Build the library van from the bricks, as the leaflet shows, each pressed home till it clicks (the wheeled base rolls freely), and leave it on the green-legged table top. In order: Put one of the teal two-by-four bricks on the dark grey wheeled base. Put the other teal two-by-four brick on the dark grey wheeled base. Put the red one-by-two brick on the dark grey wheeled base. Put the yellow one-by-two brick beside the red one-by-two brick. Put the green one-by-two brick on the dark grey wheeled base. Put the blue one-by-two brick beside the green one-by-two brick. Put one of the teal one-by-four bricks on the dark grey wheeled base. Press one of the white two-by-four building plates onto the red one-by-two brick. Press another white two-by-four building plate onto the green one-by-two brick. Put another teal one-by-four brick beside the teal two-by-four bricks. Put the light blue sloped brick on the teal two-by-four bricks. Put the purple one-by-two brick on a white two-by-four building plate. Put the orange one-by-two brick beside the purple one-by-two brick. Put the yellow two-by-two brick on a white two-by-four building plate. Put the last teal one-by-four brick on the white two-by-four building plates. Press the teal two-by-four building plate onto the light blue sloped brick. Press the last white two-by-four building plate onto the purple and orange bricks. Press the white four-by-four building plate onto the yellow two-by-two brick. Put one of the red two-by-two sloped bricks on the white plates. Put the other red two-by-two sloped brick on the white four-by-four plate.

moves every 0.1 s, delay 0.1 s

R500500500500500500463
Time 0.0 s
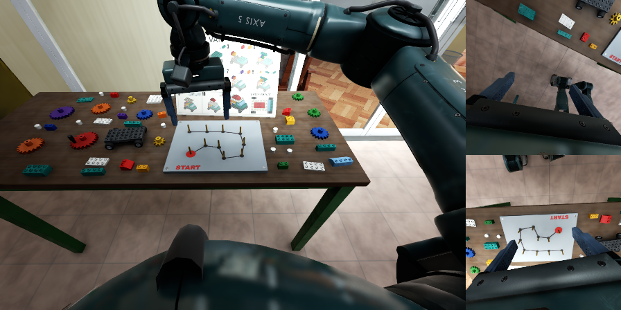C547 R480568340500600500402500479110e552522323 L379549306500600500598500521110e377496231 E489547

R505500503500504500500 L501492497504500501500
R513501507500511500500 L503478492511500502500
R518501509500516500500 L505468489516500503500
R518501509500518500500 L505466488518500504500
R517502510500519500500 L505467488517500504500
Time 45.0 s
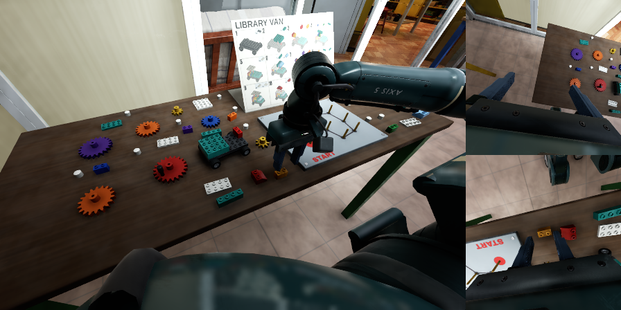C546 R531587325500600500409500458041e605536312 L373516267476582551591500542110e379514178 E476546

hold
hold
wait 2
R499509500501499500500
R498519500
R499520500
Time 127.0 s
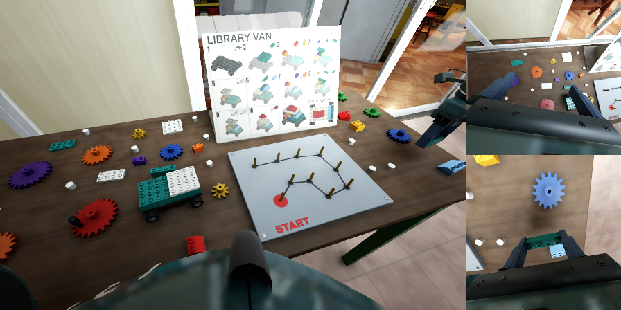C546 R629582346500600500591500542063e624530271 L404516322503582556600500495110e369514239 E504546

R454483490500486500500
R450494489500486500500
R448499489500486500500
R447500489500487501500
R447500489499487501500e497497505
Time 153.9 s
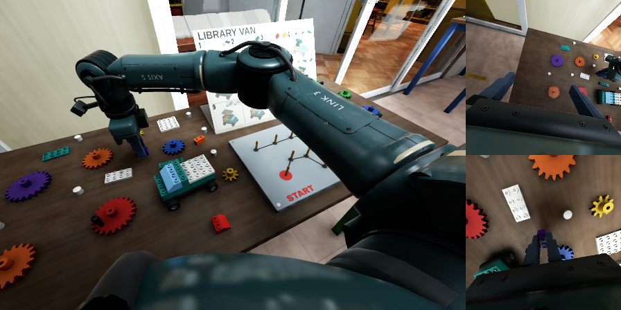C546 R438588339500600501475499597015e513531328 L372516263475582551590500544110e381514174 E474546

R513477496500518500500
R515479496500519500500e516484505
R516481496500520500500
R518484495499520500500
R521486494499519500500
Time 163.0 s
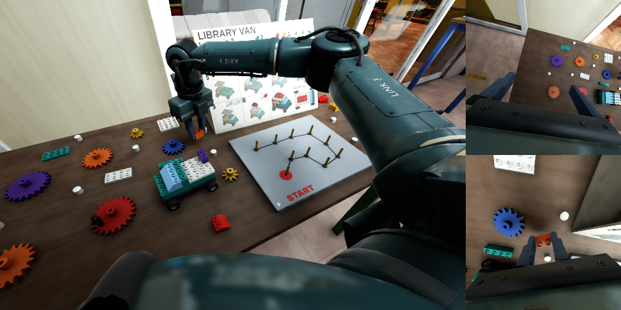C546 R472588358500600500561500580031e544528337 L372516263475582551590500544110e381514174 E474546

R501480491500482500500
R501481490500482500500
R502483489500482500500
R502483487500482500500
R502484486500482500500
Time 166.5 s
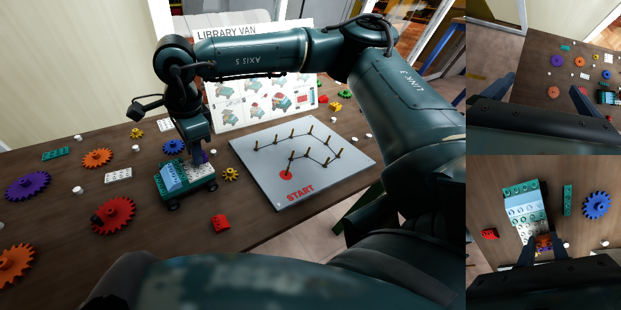C546 R476582326499600500448500585031e551525336 L372516263475582551590500544110e381514174 E474546

R501501498
R501502499
R500502500
R500506501
R500509501
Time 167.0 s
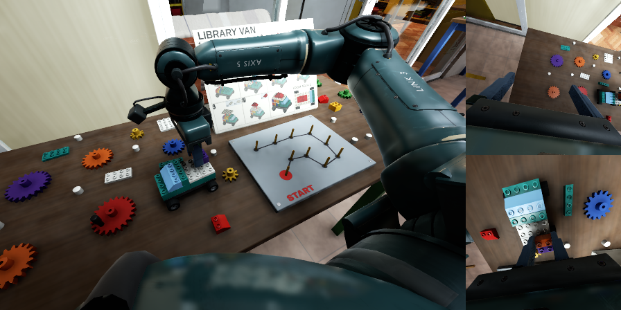C546 R477582325499600500448500585031e552526336 L372516263475582551590500544110e381514174 E474546

R500508501
R500507501
R500504501
R500501501
hold
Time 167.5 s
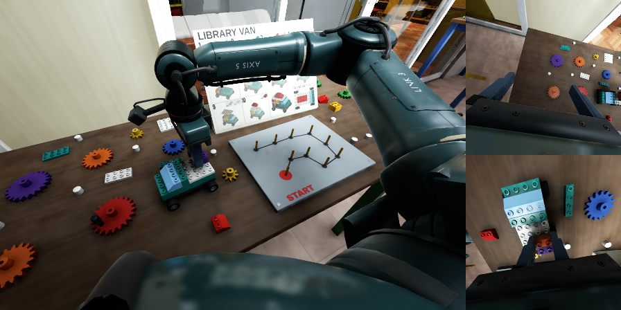C546 R476583325499600500448500585031e551526337 L372516263475582551590500544110e381514174 E474546

hold
hold
R500500501500500500510
R500500501500500500506
hold
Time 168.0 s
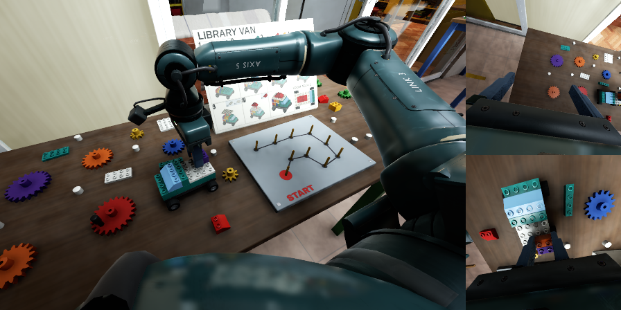C546 R477583325499600499448500585037e551526336 L372516263475582551590500544110e381514174 E474546

hold
R500494500
R500482499
R508479505500502500500
R522486515501507501500
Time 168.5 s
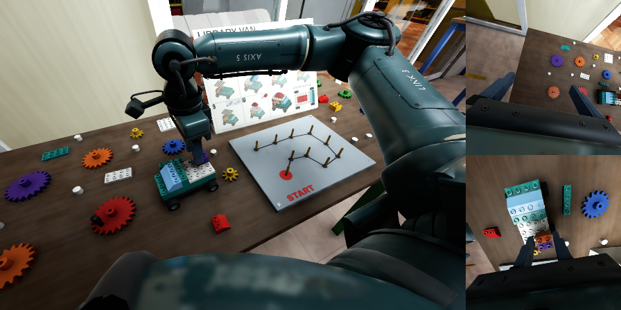C546 R478577326499600500449500586037e553524336 L372516263475582551590500544110e381514174 E474546

R535495524502512502500
R542498529503515502500e544501492
R544500530503517502504e545502489
R544500530503517502500e545503486
R544501530503516502500
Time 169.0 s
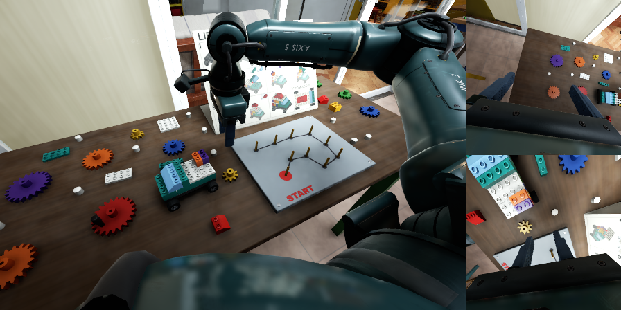C546 R499576342496600505475494597041e576525331 L372516263475582551590500544110e381514174 E474546

R544500530503516503500
R544500530503517503500
R544500530503517503500
R544500530503516503500
R544500530502516503500
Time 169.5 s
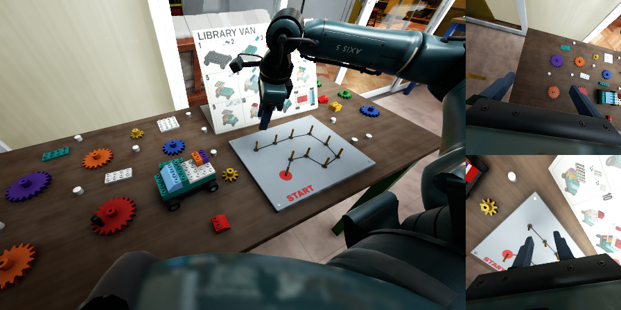C546 R523576358492599512506488599041e596530321 L372516263475582551590500544110e381514174 E474546

R544500530502516504500
R544500530502516504500
R544500531502516504500
R544500530502516504500
R544500530502516505500
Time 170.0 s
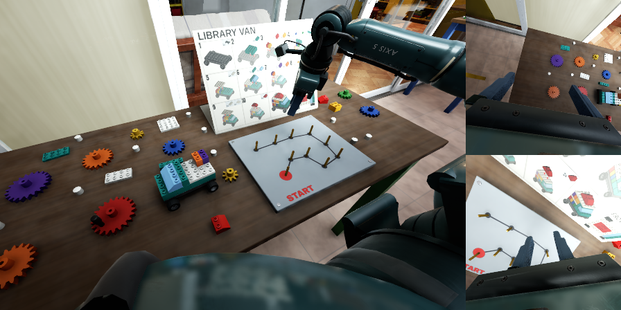C546 R547576375489598518536487592041e606533312 L372516263475582551590500544110e381514174 E474546

R544500530502516505500
R544500530502516505500
R544500530502516505500e502498496
R543500529502516506500
R543499530502516506500
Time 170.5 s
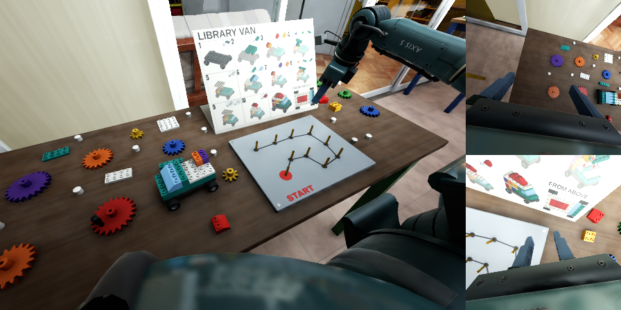C546 R571576392485596525564490576041e608533310 L372516263475582551590500544110e381514174 E474546

R543501530501516506500
R543501530501515506500
R539507527501515506500
R532517523501514506500
R522523517501511504500
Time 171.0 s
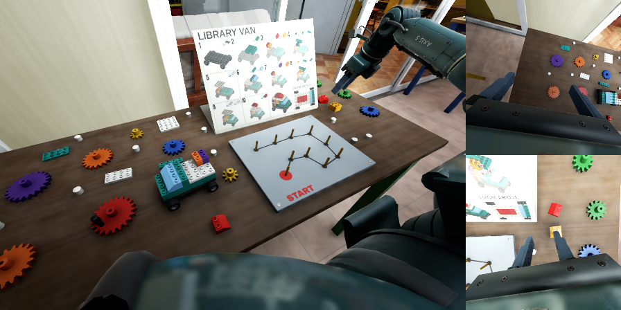C546 R592579407482593531583498555041e603534315 L372516263475582551590500544110e381514174 E474546

R512523509501507503500
R504517503
R501509501500501500500
R500503501500501500500
hold
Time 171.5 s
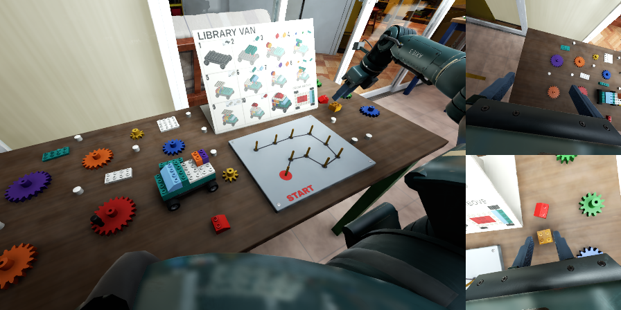C546 R596587410481593533587500549041e601536317 L372516263475582551590500544110e381514174 E474546

hold
hold
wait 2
R500509500
R500518501500499499500
R500520501
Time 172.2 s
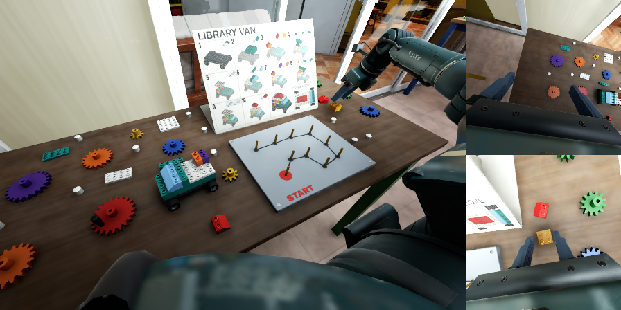C546 R596591410482593532587500549041e601537317 L372516263475582551590500544110e381514174 E474546

R499516501
R500511500
R500507500
hold
hold
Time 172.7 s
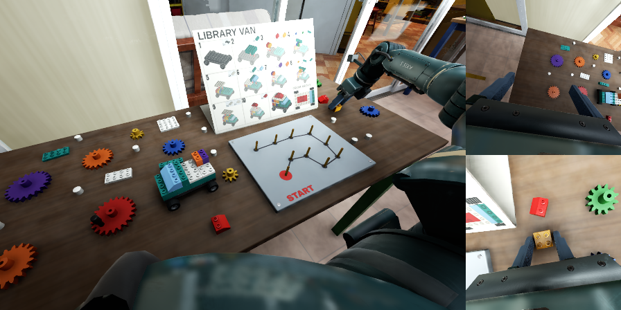C546 R596596410482593532587500550041e601539317 L372516263475582551590500544110e381514174 E474546

R499500500500500500479
hold
R500500500
hold
hold
hold
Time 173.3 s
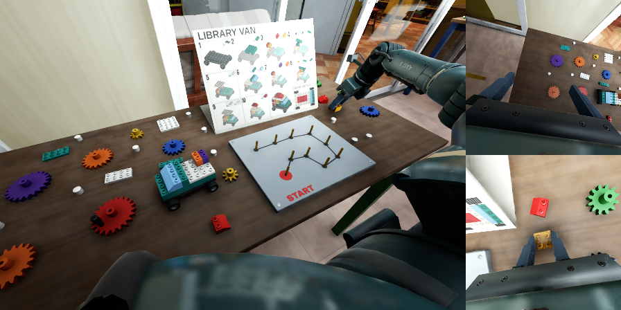C546 R595596410482593532587500550031e601539317 L372516263475582551590500544110e381514174 E474546

R500490500
R499479499500499500500
R493469495500495499500
R486463489499490498500
R477460483498487497500e506486494
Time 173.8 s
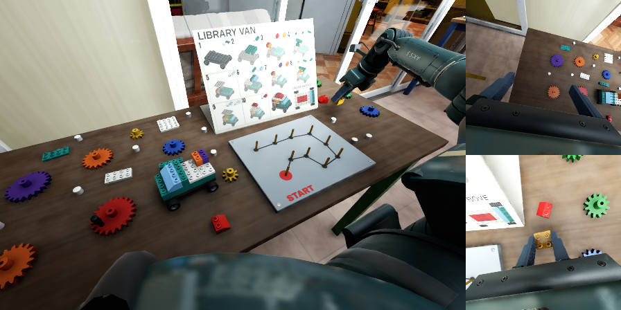C546 R592584408481593531583499556031e603536315 L372516263475582551590500544110e381514174 E474546

R470462479497485497500
R463474474497484497500
R457486470498483498500
R454494469498483498500
R453499468498484498500
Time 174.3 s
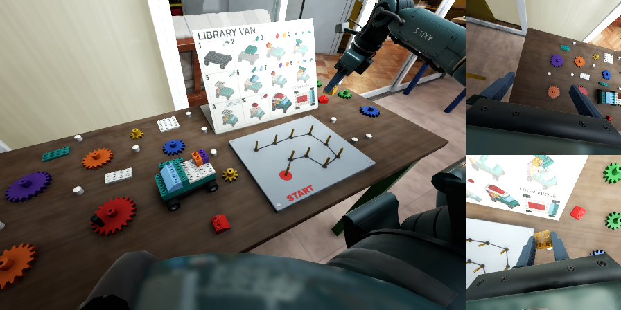C546 R572571393478595521562497578031e607533311 L372516263475582551590500544110e381514174 E474546

R453501468497484499500
R453501468497483500500
R452501468498483500500
R452501468498484500500e496497504
R453500468498484500500e493495507
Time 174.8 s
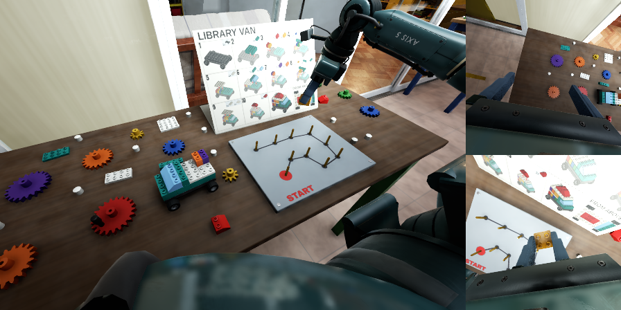C546 R547572375475596511536499593031e606533312 L372516263475582551590500544110e381514174 E474546

R453500468499483500500e491495509
R453500468499483501500
R453500468498483501500
R453500468498483501500
R453500468499484502500
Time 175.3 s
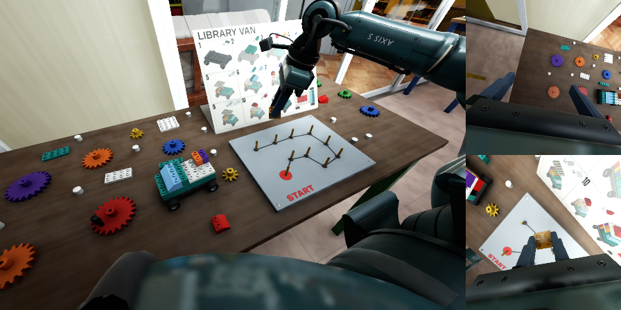C546 R521571357473596500504501600031e599530318 L372516263475582551590500544110e381514174 E474546

R453500468499484503500
R453500468499484503500e476494517
R453500468499484503500e471492518
R453499468500484503500
R453499468500483503500
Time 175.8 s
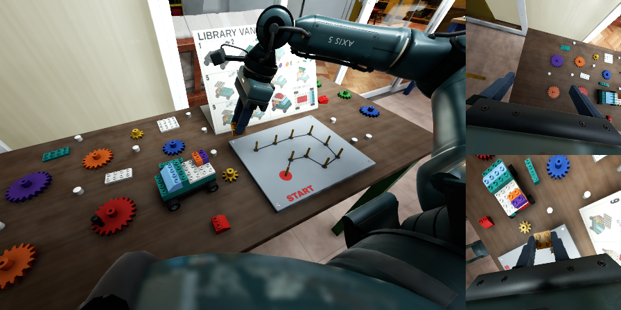C546 R496572339470595490474502597031e585528328 L372516263475582551590500544110e381514174 E474546

R454499469499484504500
R457500470499485504500
R461501473500487504500
R469503480500490503500e475497507
R479505486500494502500e483497504
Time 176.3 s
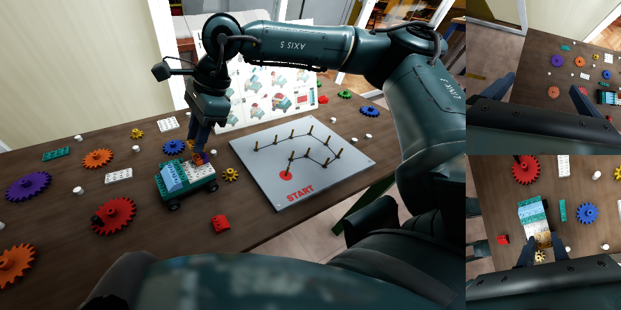C546 R474572324468593481450500587031e567527334 L372516263475583551590500544110e381514174 E474546

R490504493e492500502
R497503498e499502501
hold
hold
hold
hold
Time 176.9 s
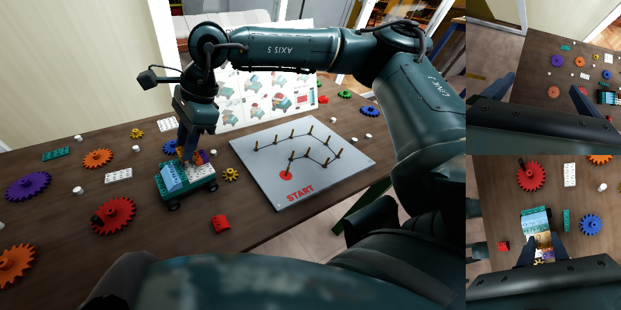C546 R472573322468593481448500586031e564527335 L372516263475582551590500544110e381514174 E474546

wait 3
R500506500
R499511500
R499510500
R500506500
R501504500
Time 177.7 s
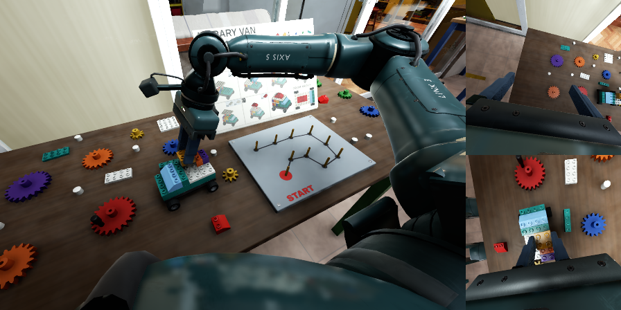C546 R471577322468593481448500586031e564529335 L372516263475582551590500544110e381514174 E474546

R502503501
R502504501
R501505501
hold
hold
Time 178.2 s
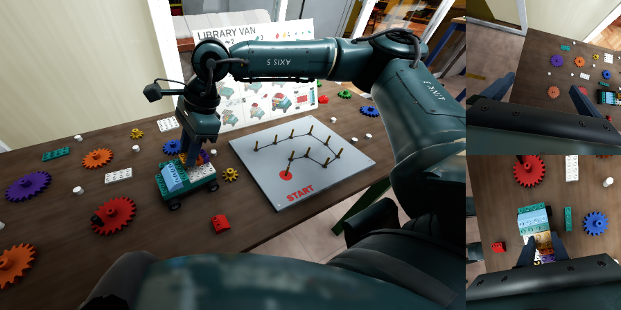C546 R472579322468593481448500586031e565530335 L372516263475582551590500544110e381514174 E474546

hold
R500502500
R500504501
R500504501
R500503500
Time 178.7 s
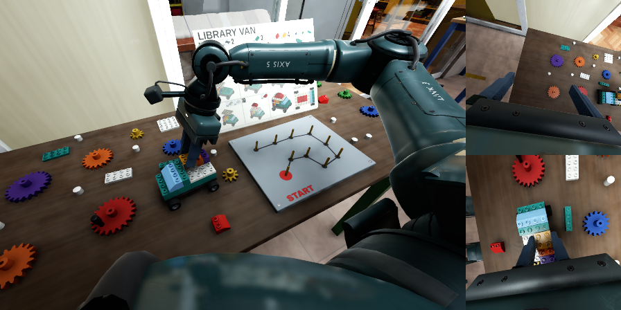C546 R472580323468593481448500586031e565530335 L372516263475582551590500544110e381514174 E474546

R500502499
R501502498
hold
R500503499
R499508500500499499500
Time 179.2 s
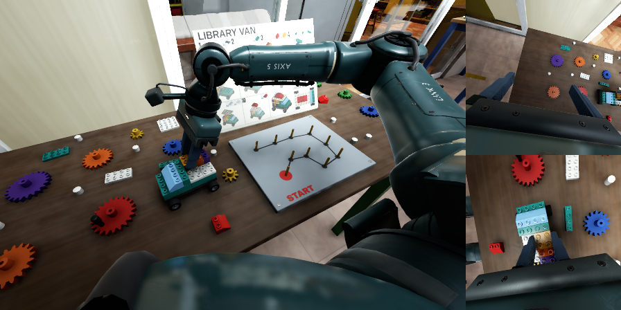C546 R472581322467593481448499586031e565531335 L372516263475582551590500544110e381514174 E474546

R499512500500499498500
R500511500
hold
R501506501500500499500
R502502501
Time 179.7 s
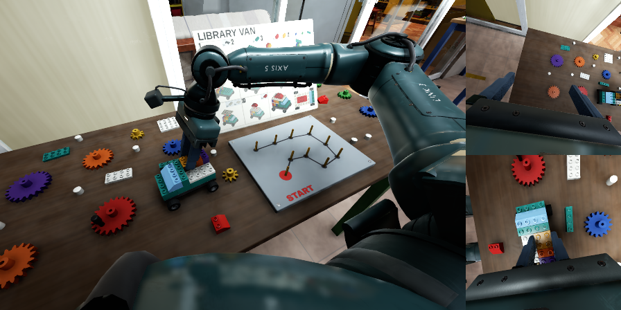C546 R472582323468593480448500585031e564531336 L372516263475582551590500544110e381514174 E474546

R501501501
R500501500500500500500
hold
hold
R500501500500500500510
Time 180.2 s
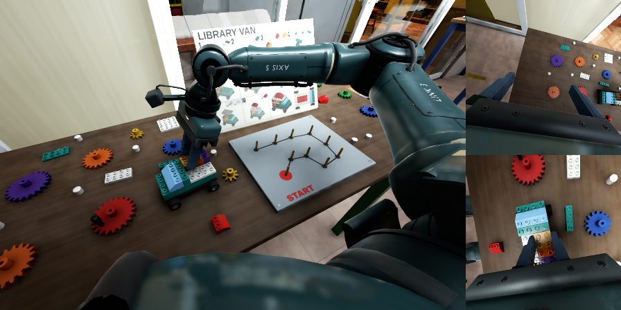C546 R472582323468593480448500585031e565531335 L372516263475582551590500544110e381514174 E474546

R500501500500500500506
hold
hold
R500493500
R500482500
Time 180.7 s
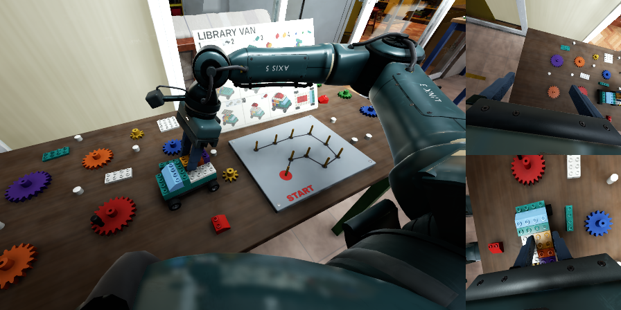C546 R472581322468593480448500585037e565531335 L372516263475582551590500544110e381514174 E474546

R494480504501501497500
R483487511504503492500
R475497517506505488500
R473504519506506486500
R476512517507506486488
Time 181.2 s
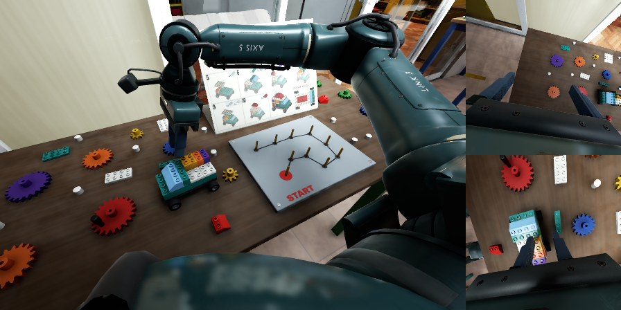C546 R463576329483598489453502588037e548524336 L372516263475582551590500544110e381514174 E474546

R481521515508506487500
R487524511507505489500
R493522506505503492500e478500496
R498516503
R500508501501500499500
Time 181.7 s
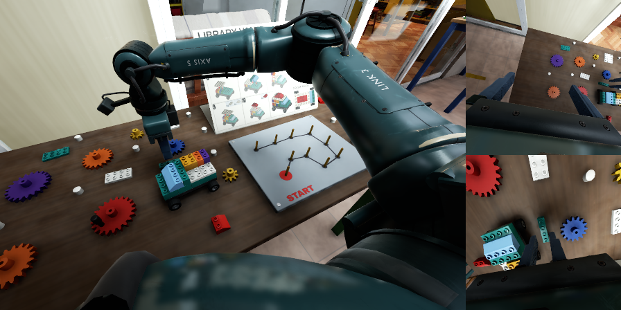C546 R457587334500600500460500592025e532524334 L372516263475582551590500544110e381514174 E474546

R500504500
hold
hold
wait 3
R501510500
R501519500
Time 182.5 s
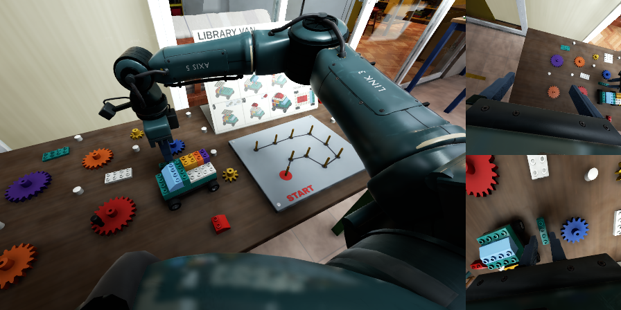C546 R457588334500600500460500592025e532525334 L372516263475582551590500544110e381514174 E474546

R501521500
R500517500
R500511500
R500506500
R500503500
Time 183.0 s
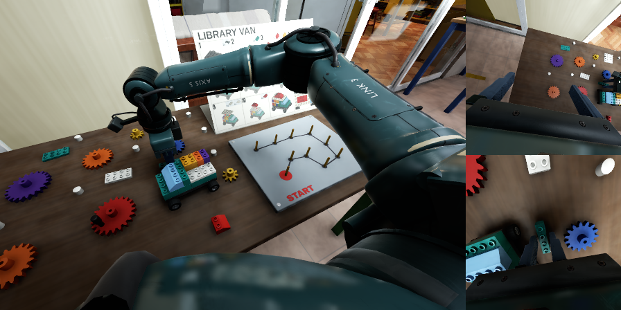C546 R457597334500600500460500592025e531529335 L372516263475582551590500544110e381514174 E474546

hold
hold
R500500500500500500482
hold
hold
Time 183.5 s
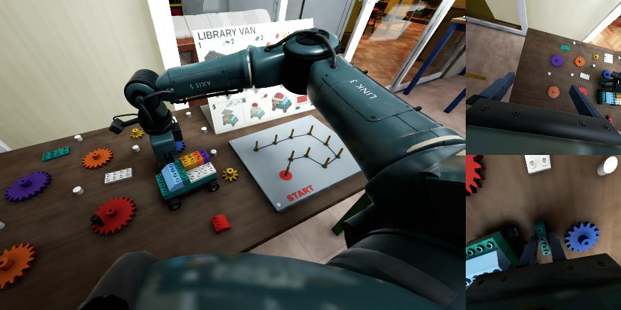C546 R457597334500600500460500592017e531529335 L372516263475582551590500544110e381514174 E474546

hold
hold
hold
R500490499
R501479499
R504470497500498500500
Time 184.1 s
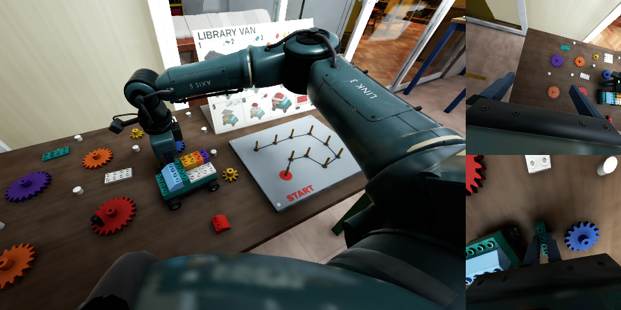C546 R457594334500600500460500592015e532527335 L372516263475582551590500544110e381514174 E474546

R509466494500497500500
R515463489500496500500
R520462485500496500500
R527470480500495499500
R533481476500495499500
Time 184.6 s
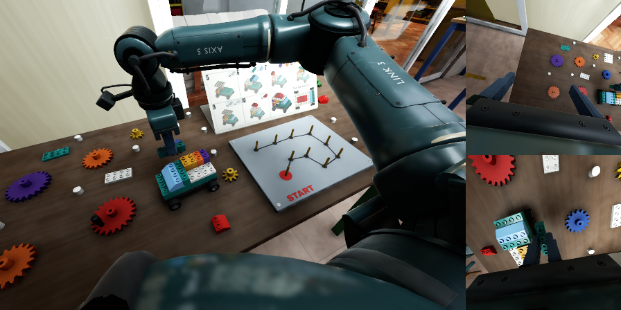C546 R465575328499600501454499589015e542518334 L372516263475582551590500544110e381514174 E474546

R534491476500496500500
R531499478499497500500e527494498
R523504483499498499500e520498499
R515506489e512502500
R508505495500499500500
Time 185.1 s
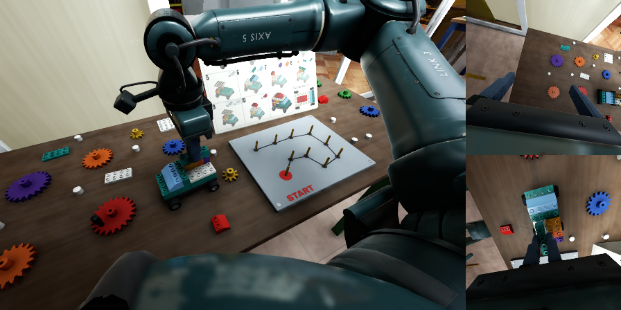C546 R480573317500600500449500586015e554516334 L372516263475582551590500544110e381514174 E474546

R502504498500499500500
hold
hold
hold
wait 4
R501509501
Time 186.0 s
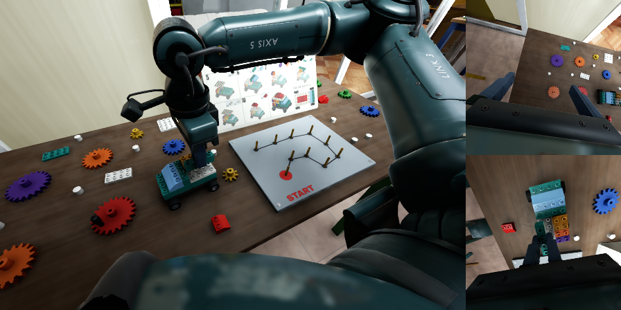C546 R481574316500600500448500585015e554516334 L372516263475582551590500544110e381514174 E474546

R502518502
R501517502
R500511501
R499506499
hold
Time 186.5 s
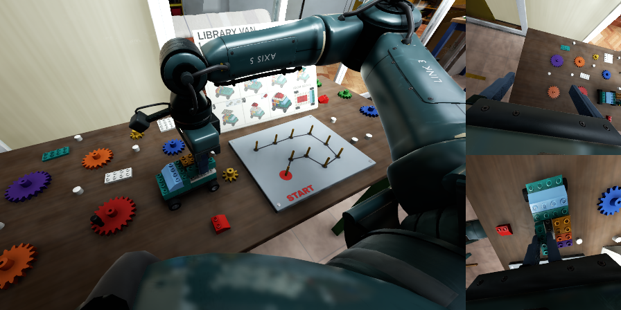C546 R482581317500600500448500585015e554520335 L372516263475582551590500544110e381514174 E474546

R499501500
R499502500
R500502499
R501502498
hold
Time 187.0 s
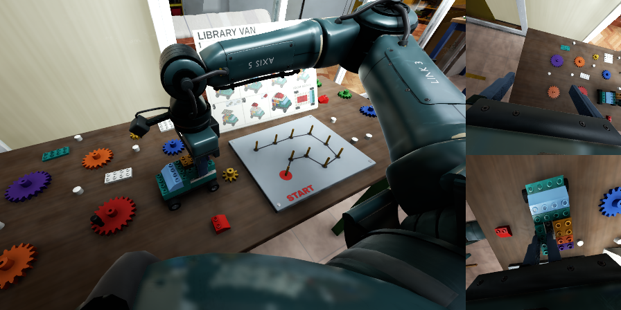C546 R481582316500600500448500585015e554520335 L372516263475582551590500544110e381514174 E474546

R500502500499500500500
R500507500
R500512500
R501511501
hold
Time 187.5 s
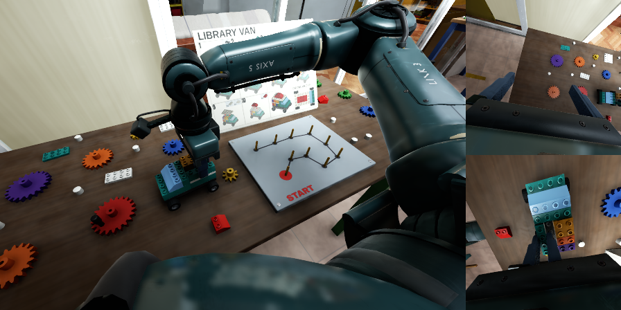C546 R481583317499600500448500585015e554521336 L372516263475582551590500544110e381514174 E474546

R501505501
R501501501
R500500500
R500500500
hold
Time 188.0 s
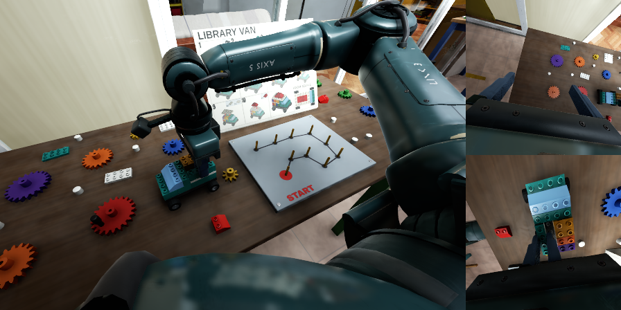C546 R481583316500600499448500585015e554521335 L372516263475582551590500544110e381514174 E474546

hold
hold
hold
R500500500500500500510
R500500500500500500506
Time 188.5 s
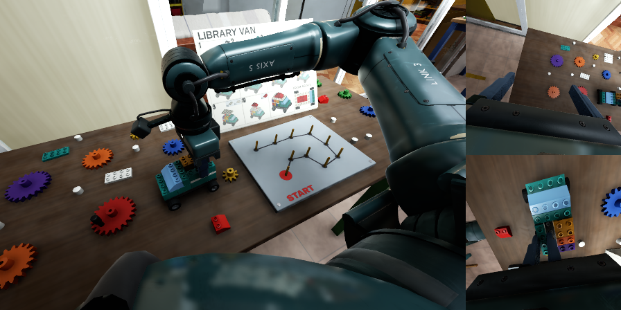C546 R481583316500600499448500585018e554521335 L372516263475582551590500544110e381514174 E474546

hold
hold
R500495500
R500484500
R497477502501503500500
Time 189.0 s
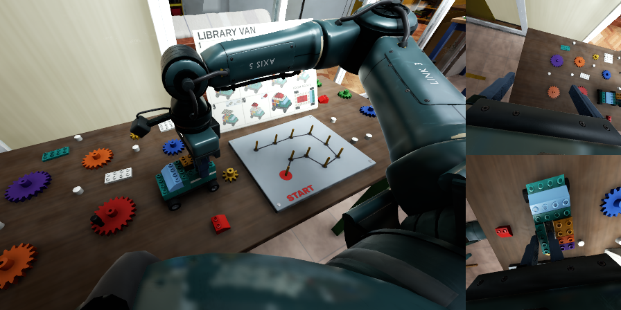C546 R481580316500600499448500585021e555520335 L372516263475582551590500544110e381514174 E474546

R490477506501509501500
R483481510501514501500e487486497
R478488513502517501500
R476494514502518502540
R476498514502518502540
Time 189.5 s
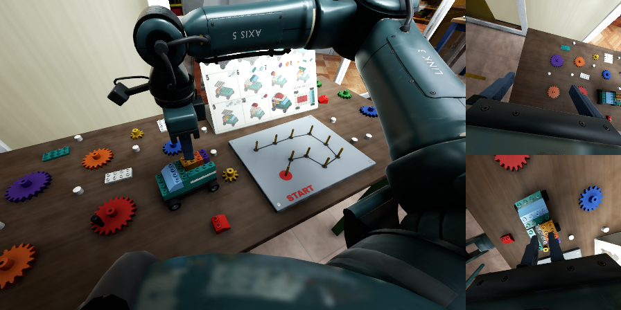C546 R472571322498600503472497596022e547514334 L372516263475582551590500544110e381514174 E474546

R476499515502518502540
R475500514502518502540
R475500514501518502533
R476500514501517503500
R476500515502517503500
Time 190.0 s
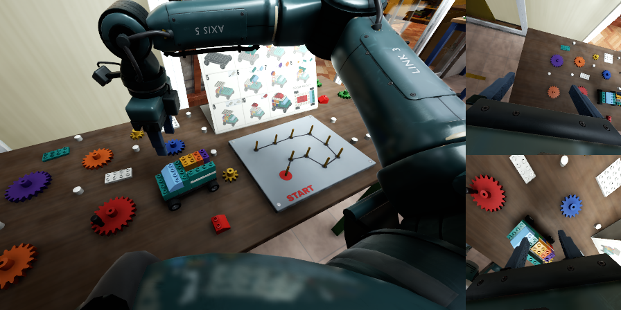C546 R459571330496600506505494600067e536514333 L372516263475582551590500544110e381514174 E474546

R475500515502518503500
R475500514501518503500
R476500514501517503500
R476500515501517503500
R475500515501518503500
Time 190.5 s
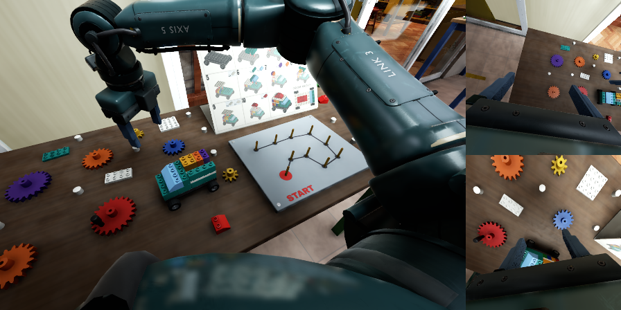C546 R445571338494599510538493592073e524515330 L372516263475582551590500544110e381514174 E474546

R475500514501518504500
R476500514502517504500
R476500515501517504500
R475500515501518504500
R475500515501518504500
